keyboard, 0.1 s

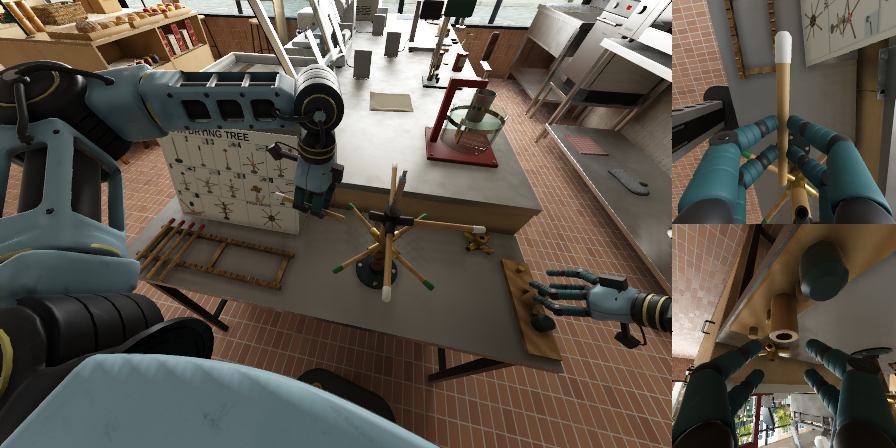R 491 497 215, -32 72 61, -89 0 -46, 44, tips 18 -30 131, 19 30 131, -19 31 131, -19 -30 131. L -45 351 332, -9 100 4, 35 0 94, 5, tips 19 9 131, 19 -12 131, -19 -12 131, -19 9 131. Base. Camera 1368, 0 78 63, 100 0 0

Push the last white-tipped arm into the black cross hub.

L> d10 r1 s1 q2 x5
